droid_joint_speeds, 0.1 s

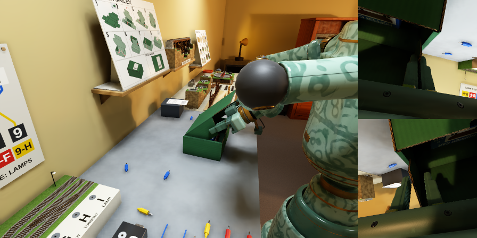R joints 78 34 -100 133 54 -121 146, 457 -110 130, 78 -2 -62, 6 100 5, 24. L joints 96 26 -119 128 53 -107 153, 478 91 123, 79 -2 -61, 0 100 -3, 2. Torso joints 313. Base. Camera 388 749 465, 29 -86 -42, -95 -33 1

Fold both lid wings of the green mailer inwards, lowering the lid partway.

[0.50, -0.19, 0.26, 0.44, 1.74, -0.73, -0.06, 0.87, 0.01, 0.02, 0.00, 0.01, -0.01, 0.02, -0.01, 1.00, -0.003, 0.000, 0.000, 0.00]
